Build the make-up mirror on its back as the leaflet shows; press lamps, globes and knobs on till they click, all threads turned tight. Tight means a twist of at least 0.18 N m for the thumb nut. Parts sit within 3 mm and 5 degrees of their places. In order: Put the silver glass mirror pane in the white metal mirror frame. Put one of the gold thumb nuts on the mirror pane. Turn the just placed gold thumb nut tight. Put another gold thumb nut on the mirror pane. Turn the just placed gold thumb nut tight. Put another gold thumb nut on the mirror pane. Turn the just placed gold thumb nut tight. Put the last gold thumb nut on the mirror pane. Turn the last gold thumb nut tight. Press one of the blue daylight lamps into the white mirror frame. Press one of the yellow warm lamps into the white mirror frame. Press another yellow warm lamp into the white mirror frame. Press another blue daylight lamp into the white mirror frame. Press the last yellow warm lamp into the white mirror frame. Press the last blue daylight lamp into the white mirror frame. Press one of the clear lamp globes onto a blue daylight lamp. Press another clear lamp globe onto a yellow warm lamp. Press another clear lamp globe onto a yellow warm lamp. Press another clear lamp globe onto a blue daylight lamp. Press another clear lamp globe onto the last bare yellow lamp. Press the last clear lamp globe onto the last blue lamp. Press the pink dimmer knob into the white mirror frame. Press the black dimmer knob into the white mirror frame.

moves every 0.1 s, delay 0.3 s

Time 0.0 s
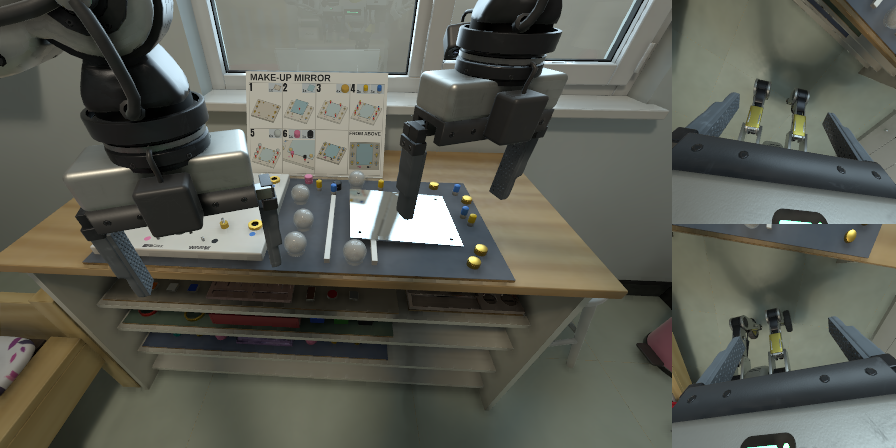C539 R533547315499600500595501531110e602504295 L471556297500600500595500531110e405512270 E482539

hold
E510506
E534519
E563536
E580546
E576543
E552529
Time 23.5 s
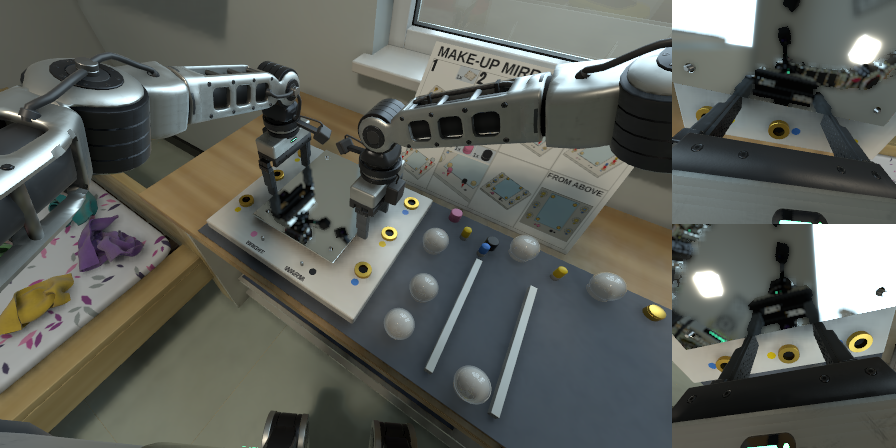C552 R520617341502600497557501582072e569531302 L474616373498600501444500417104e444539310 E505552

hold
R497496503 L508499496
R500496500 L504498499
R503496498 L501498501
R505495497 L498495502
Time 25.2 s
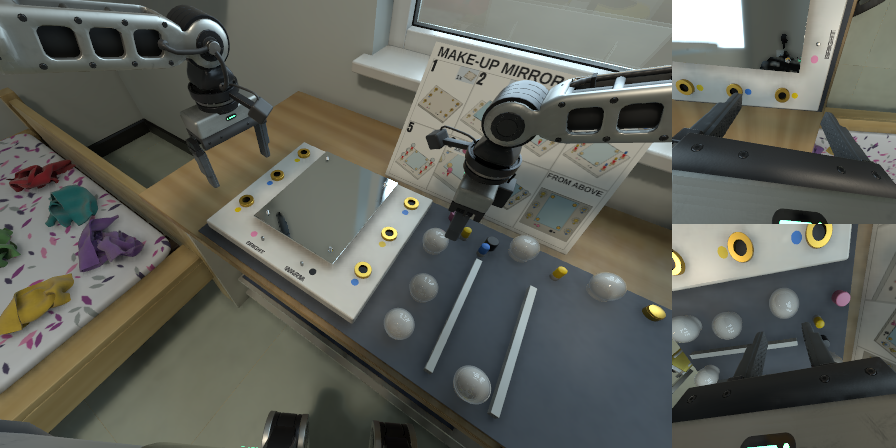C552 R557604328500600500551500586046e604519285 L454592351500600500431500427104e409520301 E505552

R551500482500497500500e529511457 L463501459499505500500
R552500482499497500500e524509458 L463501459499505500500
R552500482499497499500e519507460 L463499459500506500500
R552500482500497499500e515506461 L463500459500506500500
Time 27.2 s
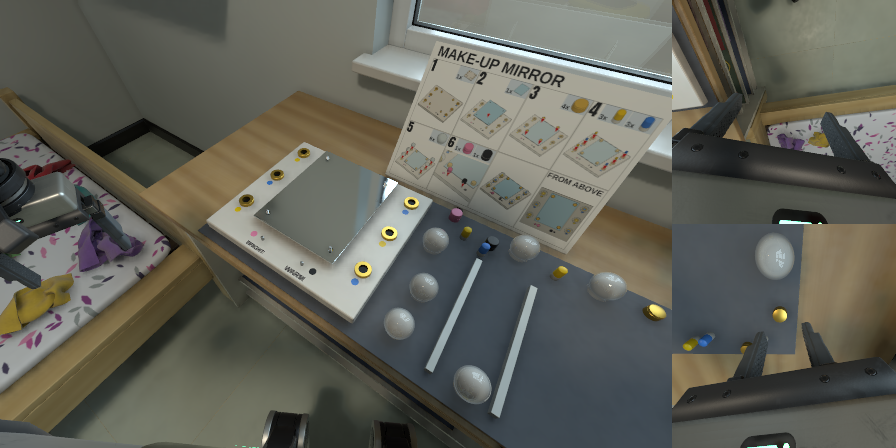C552 R641608298500600500536500593046e631530231 L410592302500600500417500445104e372531241 E505552

R499529499
R500522500
R500514500501500500500
R500510500
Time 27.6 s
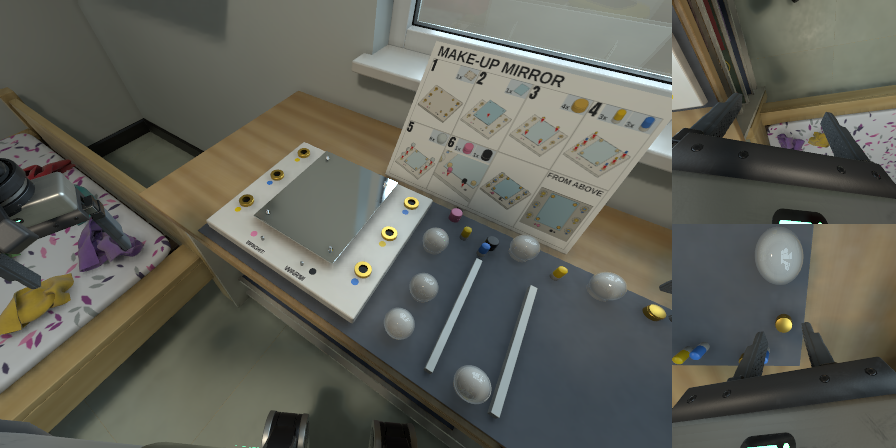C552 R640617297500600499536501593046e631530233 L410592302500600500417500445104e372531241 E505552

R500508500
R500505500
hold
hold
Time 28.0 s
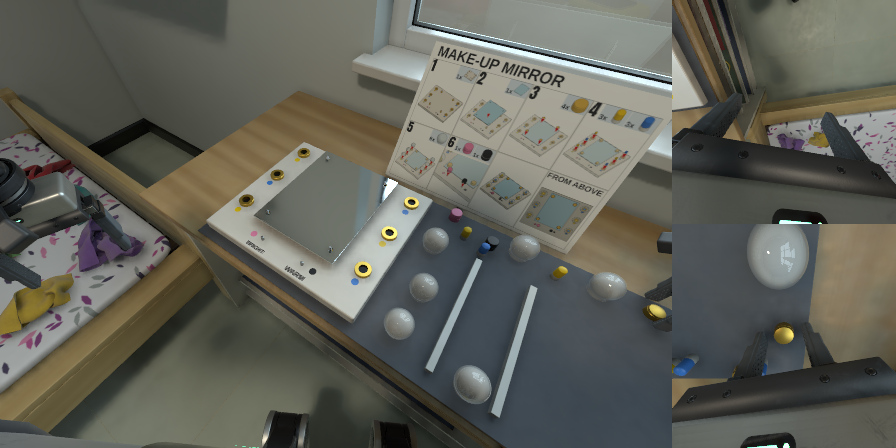C552 R640624297500600500537500593046e631531236 L410592302500600500417500445104e372531241 E505552

hold
R500500500500500500460
R500500500500500500460
R500500500500500500460
hold
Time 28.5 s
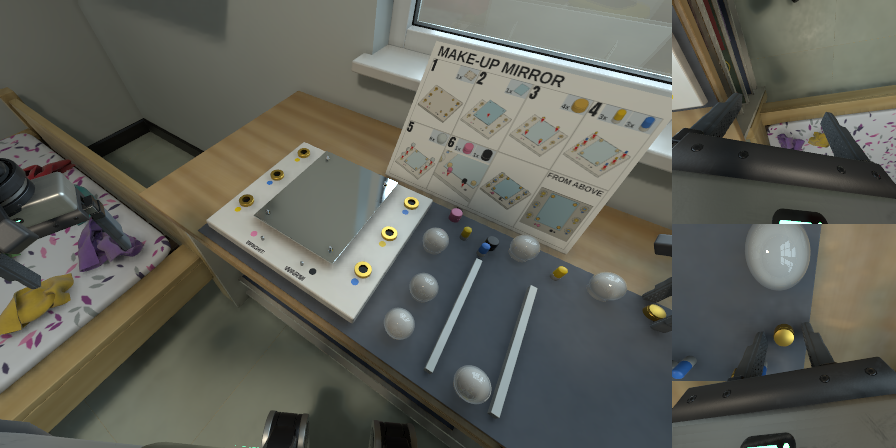C552 R640625297500600500536500593046e631531236 L410592302500600500417500445104e372531241 E505552

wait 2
R500484500
R499468501
R496462502
R491465506500499500500
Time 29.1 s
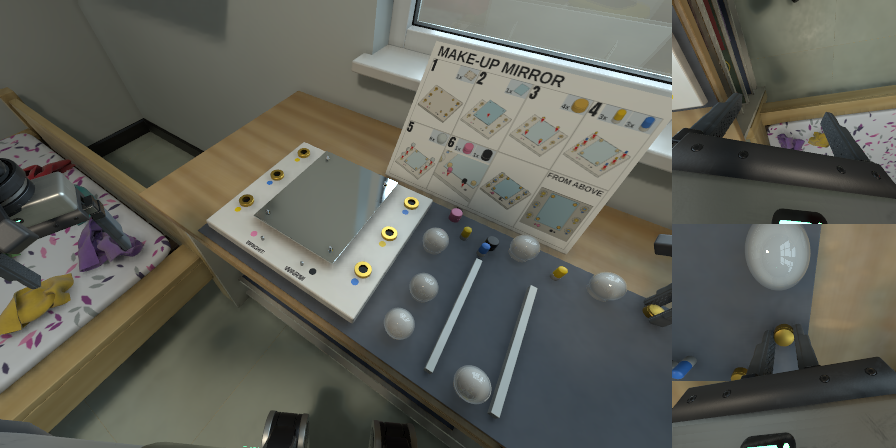C552 R640624297500600500536500593025e631531235 L410592302500600500417500445104e371531241 E505552

R476473515500497501500
R462482524499495501500
R454490529499494500500 L500500500
R452495530500495500500
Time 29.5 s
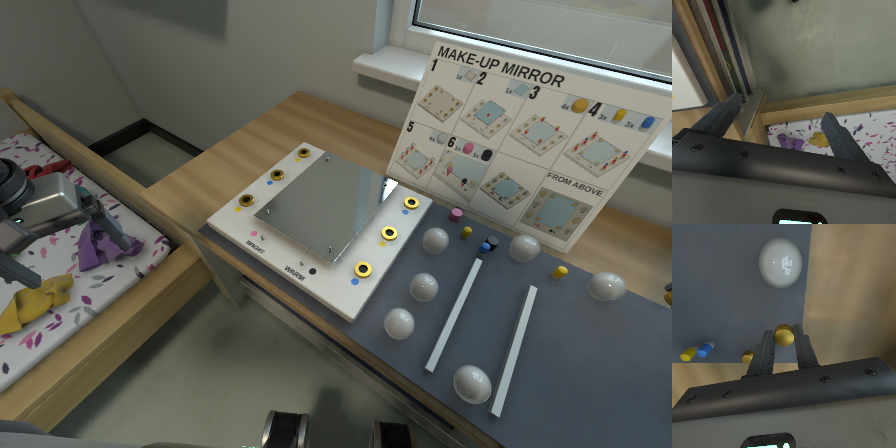C552 R638610298501600501536499593025e631530231 L410592302500600500417500445104e371531241 E505552

R452498530500495500500e492493537
R452499531500495500500e489491541
R452500531500495500500
R452500530500494501500
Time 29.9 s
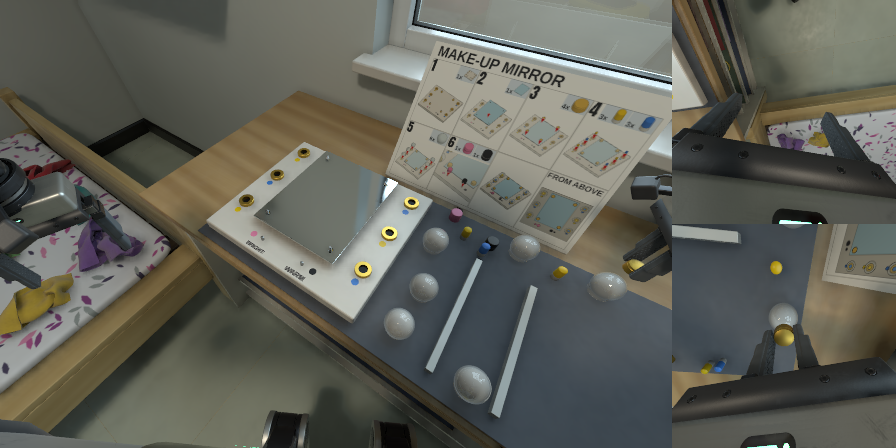C552 R617605311500600500528500596025e629528246 L410592302500600500417500445104e372531241 E505552

R452499530501494501500
R452500530501495500500
R452500530500495500500e473498541
R452500530500495500500e469499541
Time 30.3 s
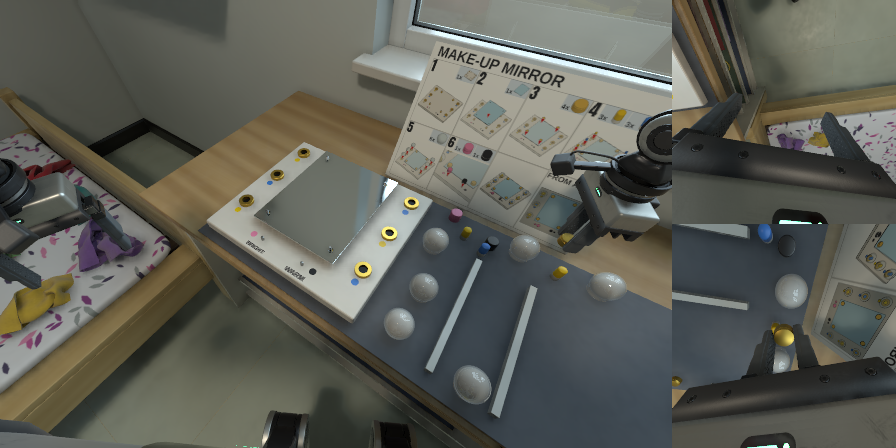C552 R599605323500600499521501598025e624526260 L410592302500600500417500445104e372531241 E505552

R452499530501495500500e468500536
R452500529500495501500e465503534
R452500530500494500500e461503532
R452500531501494500500
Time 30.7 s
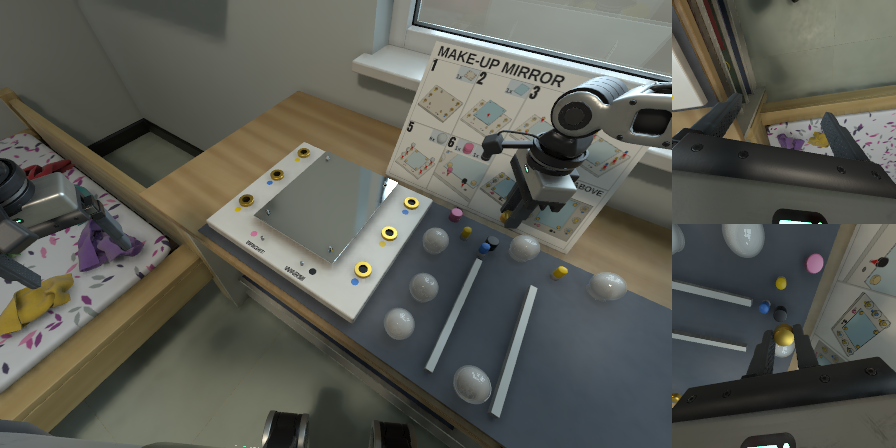C552 R578605336501600500513500599025e613526278 L410592302500600500417500445104e372531241 E505552

R452500530501495500500
R452500530500495500500
R453503530500495500500
R454505530501495500500
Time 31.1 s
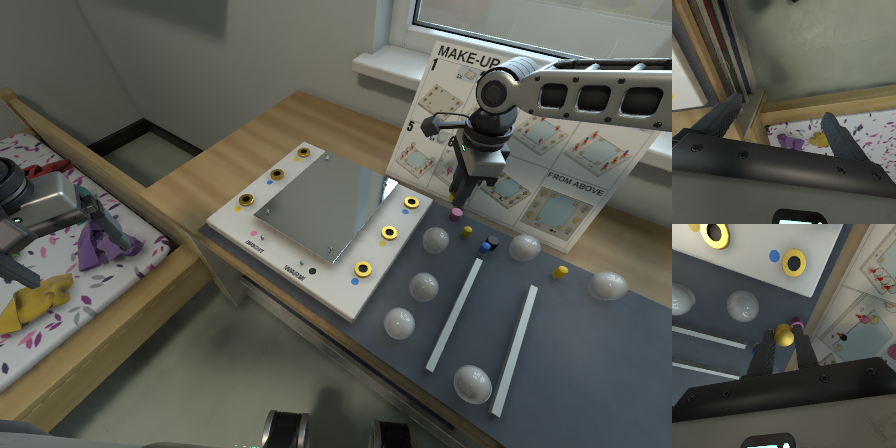C552 R557604348500600500505500600025e596527292 L410591302500600500417500445104e372531241 E505552

R461508525501495500500
R470510519501496500500
R484507511
hold
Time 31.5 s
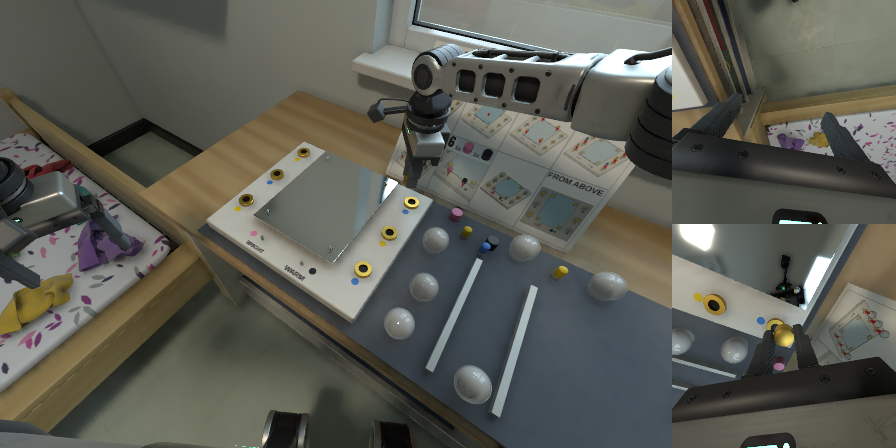C552 R534606363500600499497501600025e565535302 L410591302500600500417500445104e372531241 E505552

hold
hold
hold
hold
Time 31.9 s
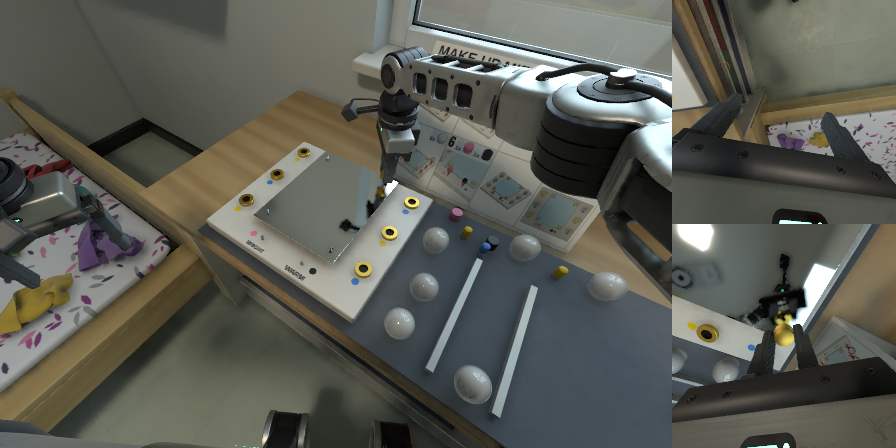C552 R528608366500600500494500600025e557538302 L410591302500600500417500445104e372531241 E505552

R500507500
R500514500
R499514500
R500510500
R500505500
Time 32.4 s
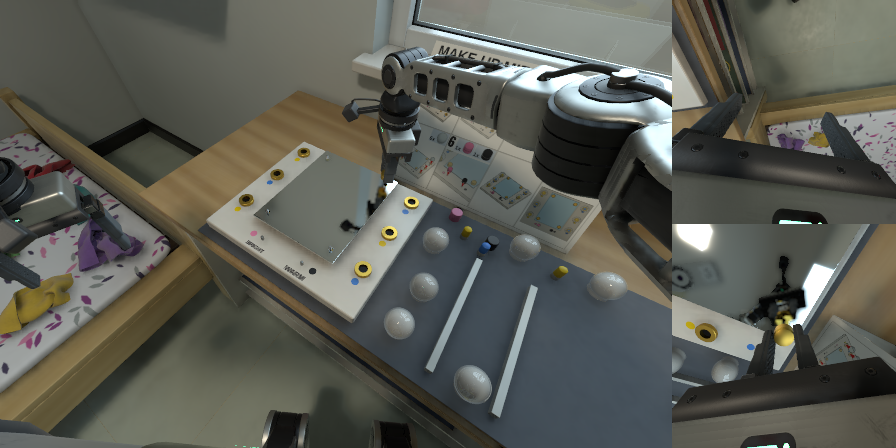C552 R528610366500600500494500600025e556540302 L410591302500600500417500445104e371531241 E505552

hold
hold
R500504500500525500500e498499500
R500504501500549500500e496498499
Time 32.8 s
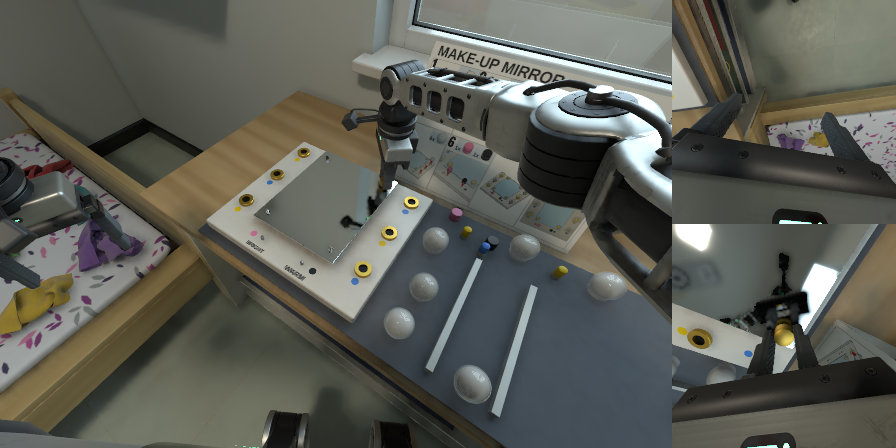C552 R528613367500600500494500600025e555541302 L410591302500600500417500445104e372531242 E505552

R500504501500559500500
R500504501500560500500
R500504501501561500500
R500504501501561500500
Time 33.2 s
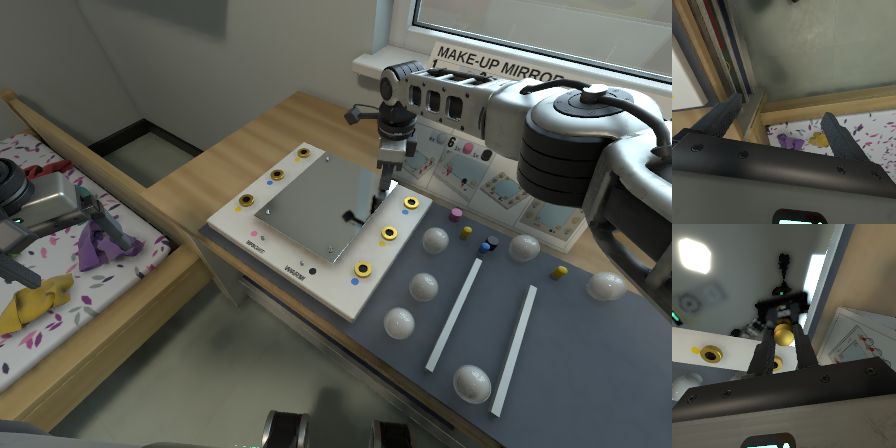C552 R528613367500600500529500596025e554541302 L410592302500600500417500445104e372531242 E505552

R500503501500561500500
R500503501500561500500e497499499
R500503501501561500500
R500503501501560500500
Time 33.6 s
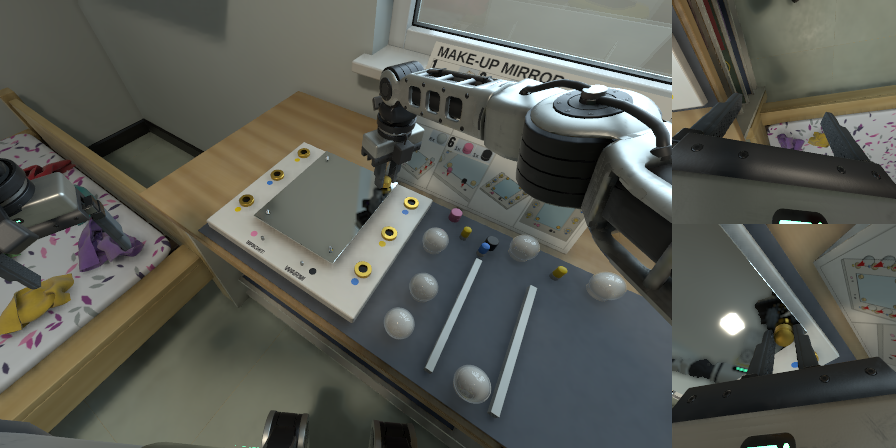C552 R528613367500600500592500538025e554541302 L410592302500600500417500445104e372531242 E505552

R501503501501560500500
R501503501501561500500
R501503501501561501500e501498501
R501503501501561501500 Le500501500
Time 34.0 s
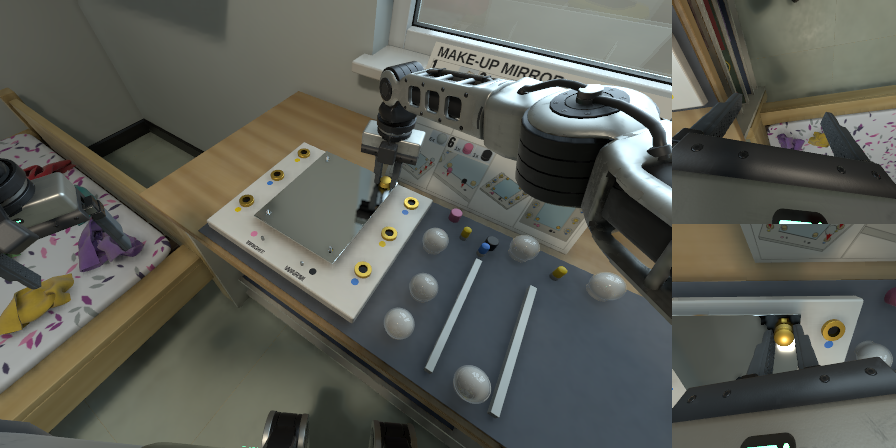C552 R528614367500600500582499443025e554541302 L410592302500600500417500445104e371531242 E505552

R501503501500561500500
R501503501500561500500
R501503500501561500500e502497501
R501503500501557500500
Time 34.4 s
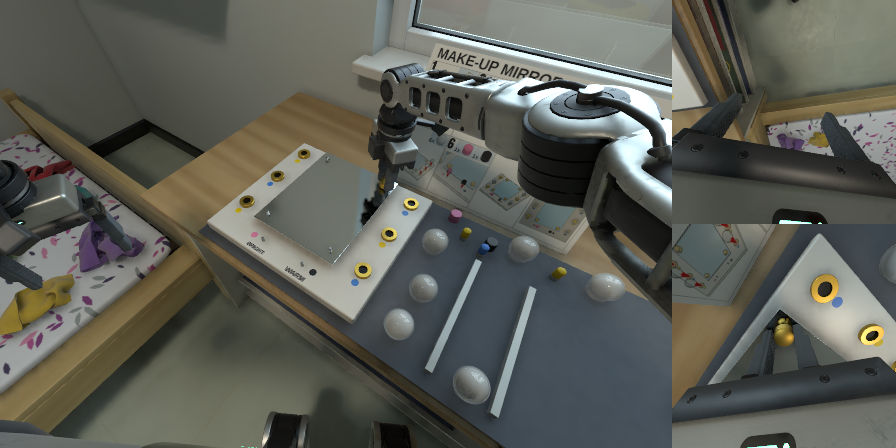C552 R529614367500600500518500402025e554540302 L410592302500600500417500445104e372531242 E505552

R501503500500536500500
R501503500500514500500
hold
hold
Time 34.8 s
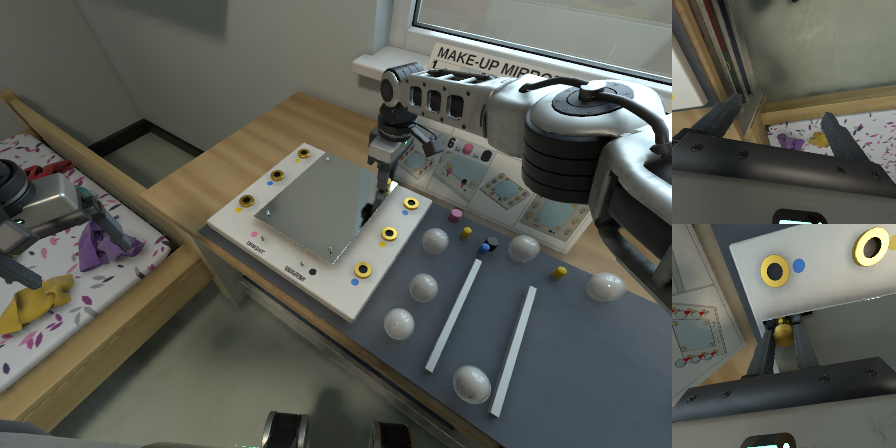C552 R528614367500600500436500423025e555540302 L410592302500600500417500445104e372531242 E505552

R500502501500500500510
R500502501500496500509
R500501500500476500500
R500500500500454499500
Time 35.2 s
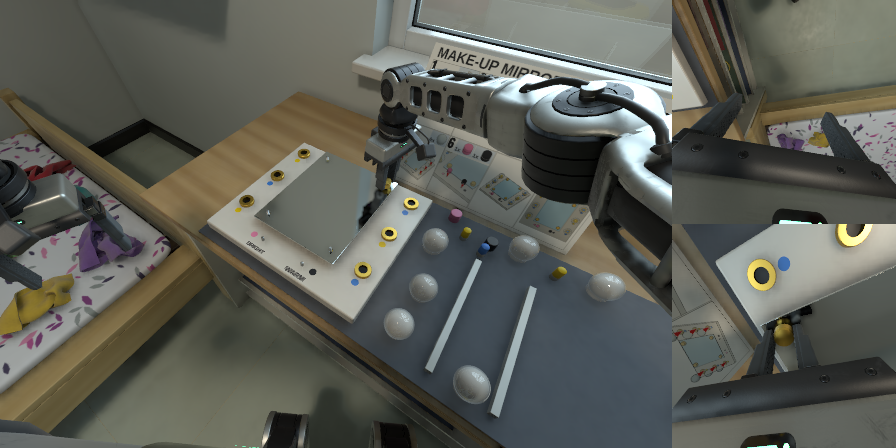C552 R528614367500600500428500431025e555540302 L410592302500600500417500445104e372531242 E505552

R500500500500443499500
R500500500500441500500e501498501
R500500500500442500500
R500499500500442500500
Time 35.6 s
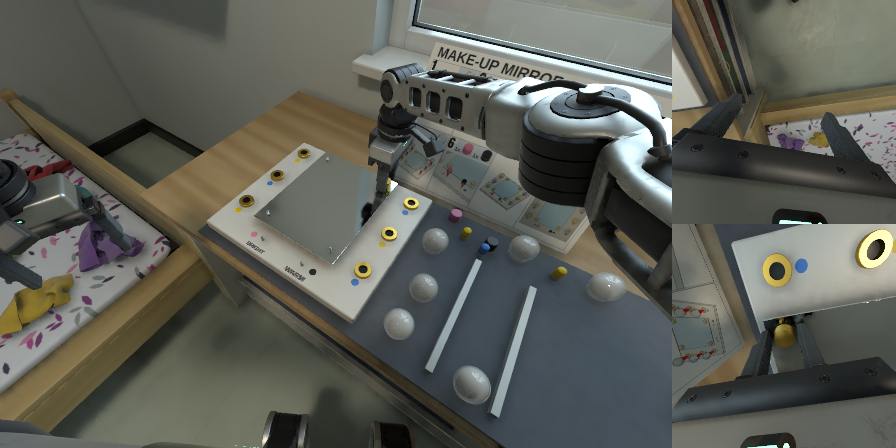C552 R528615367500600500456500410034e554541302 L410592302500600500417500445104e371531242 E505552

R500500499499441500500
R501501500500441500500
R500500500500441500500
R500500500500441500500e499498501
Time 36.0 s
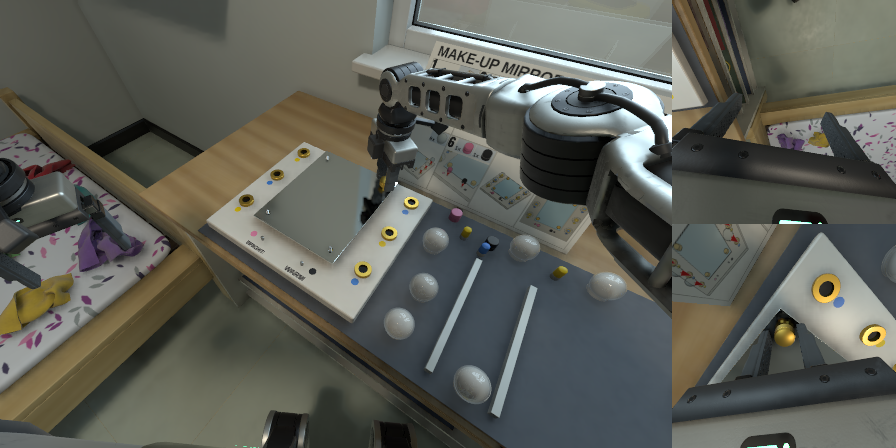C552 R528614367500600500550500413034e555540302 L410592302500600500417500445104e372531241 E505552

R499500500500441500500
R500500501500441500500
R500500500500442500500
R500500500500442500500
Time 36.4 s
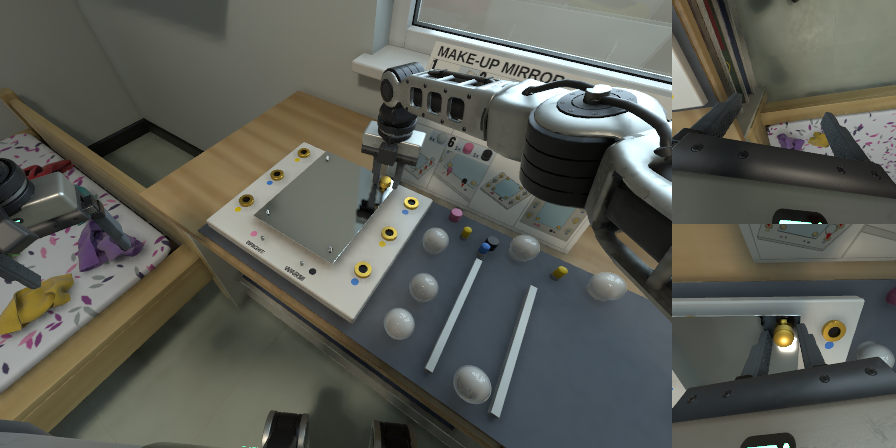C552 R529614367500600500598500483034e555540302 L410592302500600500417500445104e372531241 E505552

R500500500500441499500
R500501500500441499500e497499500
R499500499500441500500
R500499500500441500500
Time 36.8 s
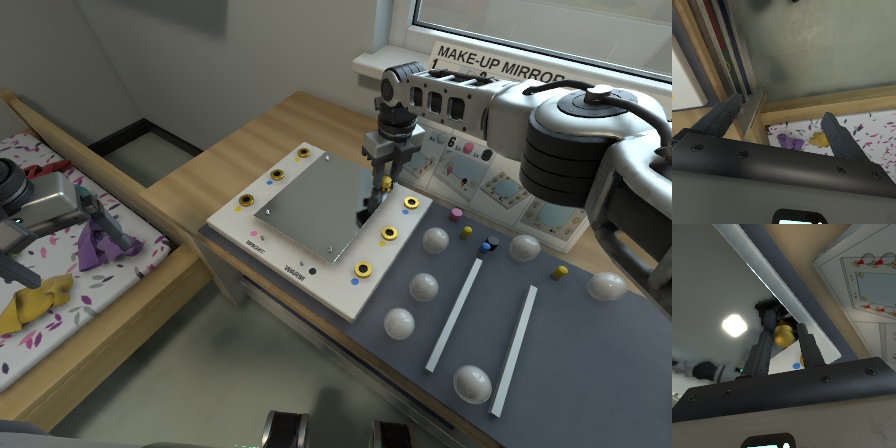C552 R529614367500600500577500564034e555541302 L410592302500600500417500445104e372531241 E505552

R500500500500441500500
R500501500500441500500
R500501500500442500500e499499500
R500500500500442500500
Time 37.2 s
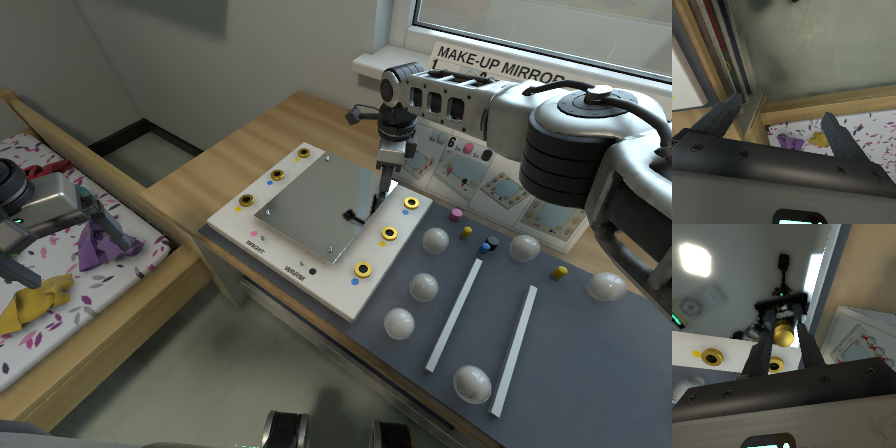C552 R528614367500600500500500600034e555541302 L410592302500600500417500445104e371531241 E505552

R500499501500441499500
R501500500500441500500
R500500500500441500500
R501500500500445500500
